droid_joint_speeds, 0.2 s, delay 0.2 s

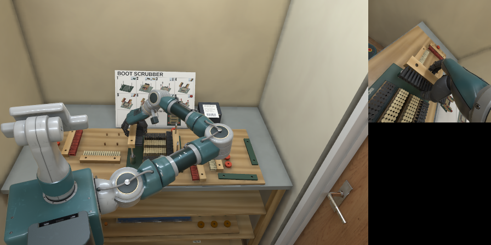R joints 114 80 -113 105 120 -62 -57, 474 -289 153, 10 -4 -99, 29 96 -1, 55, tips 16 12 125, 24 81 126, 6 81 126, -10 43 56, -22 41 51. Torso joints 677. Base. Camera -437 -106 996, 70 -32 -64, -36 -93 7

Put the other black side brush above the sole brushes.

[-0.21, 0.00, -0.05, 0.00, -0.04, 0.21, -0.12, 0.59, -0.006, 0.002, 0.001, 0.000, 0.000, 0.000, 0.000, 0.000, 0.000, 0.000, 0.000, 0.000, 0.000, 0.000, 0.000, 0.000, 0.000, 0.000, 0.00]
